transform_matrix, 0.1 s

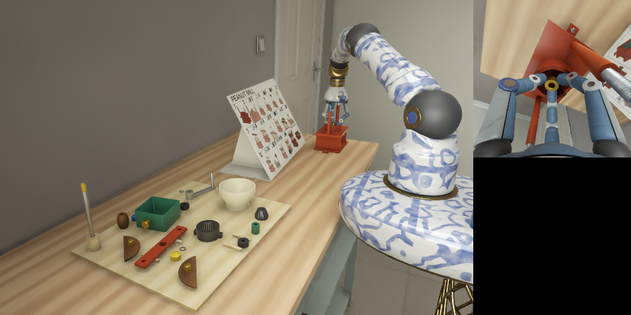R 397 -515 102, 1 -1 -100, 100 0 1, 21, tips 0 -19 146, 15 9 145, -16 9 145. Base. Camera 66 867 475, 46 -81 -35, -87 -49 -2
matrix: -0.002 1.000 0.007 0.397 1.000 0.002 -0.007 -0.515 -0.007 0.007 -1.000 0.102; gripper: 0.021; thumb: 0.000 -0.019 0.146; index: 0.015 0.009 0.145; middle: -0.016 0.009 0.145
base: 0.000 0.000 0.000

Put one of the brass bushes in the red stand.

matrix: -0.002 1.000 0.004 0.398 1.000 0.002 -0.005 -0.515 -0.005 0.004 -1.000 0.108; gripper: 0.029; index: 0.020 0.012 0.147; middle: -0.020 0.012 0.147
